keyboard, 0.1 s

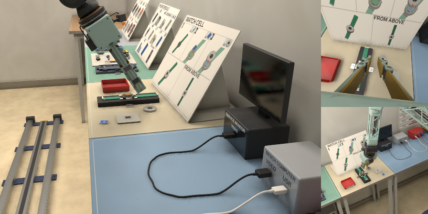R -78 335 1070, 50 86 11, 27 -3 -96, 27. Base. Camera 414, 0 36 93, 100 0 0

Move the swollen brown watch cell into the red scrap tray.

> a9 w8 i1 e1 l4
